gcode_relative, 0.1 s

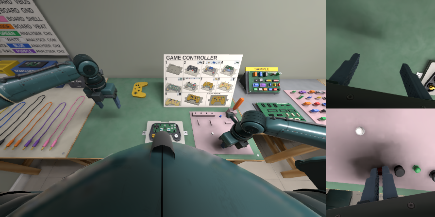R 289 -298 18, -1 0 -100, 33 -95 0, 8. L 447 256 129, 0 0 -100, -1 -100 0, 75. Base. Head 0 52. Camera 105 0 535, 62 0 -78, -1 -100 0

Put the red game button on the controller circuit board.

T1 G91 G1 X1.0 Y2.5 Z10.0 A0.0 B0.0 C0.0 S5.8
